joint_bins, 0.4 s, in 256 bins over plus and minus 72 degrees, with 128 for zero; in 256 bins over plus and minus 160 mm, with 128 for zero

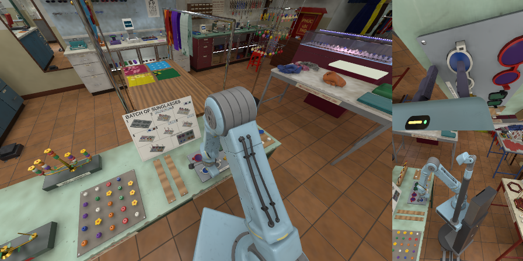R joints -43 40 -8 128 19 15 56, 381 236 20, 0 0 -100, 72 70 0, 40. Torso joints 549. Base. Head 15 46. Camera 18 206 712, 67 18 -72, 26 -97 0

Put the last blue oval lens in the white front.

138 126 121 120 118 139 118 152 129 128 128 128 128 128
